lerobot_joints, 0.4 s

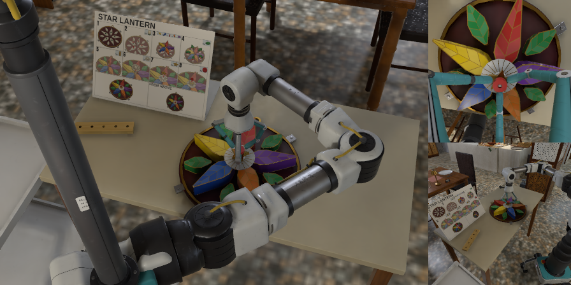R joints 83 84 -80 106 -92 89 -14, 436 -424 68, -1 0 -100, -81 -58 1, 33, tips 0 -23 167, 20 12 167, -20 11 167. Torso joints 293. Base. Camera -441 -74 1304, 60 -19 -78, -34 -94 -4
{"j1.pos": 83.5, "j2.pos": 83.7, "j3.pos": -80.4, "j4.pos": 105.7, "j5.pos": -92.1, "j6.pos": 89.1, "j7.pos": -13.6, "grip.pos": 19, "thumb_x.pos": 0.0, "thumb_y.pos": -23.0, "thumb_z.pos": 167.1, "index_x.pos": 20.1, "index_y.pos": 11.9, "index_z.pos": 167.1, "middle_x.pos": -19.6, "middle_y.pos": 11.4, "middle_z.pos": 167.0, "t1.pos": 292.9, "forward.pos": 0.0, "left.pos": 0.0, "turn_left.pos": 0.0}

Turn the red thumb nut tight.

{"j1.pos": 88.7, "j2.pos": 83.9, "j3.pos": -86.1, "j4.pos": 105.9, "j5.pos": -91.8, "j6.pos": 88.3, "j7.pos": -78.2, "grip.pos": 19, "thumb_x.pos": 0.0, "thumb_y.pos": -22.4, "thumb_z.pos": 167.0, "index_x.pos": 20.2, "index_y.pos": 12.0, "index_z.pos": 167.0, "middle_x.pos": -19.3, "middle_y.pos": 11.3, "middle_z.pos": 166.9, "t1.pos": 292.9, "forward.pos": 0.1, "left.pos": 0.2, "turn_left.pos": 0.0}
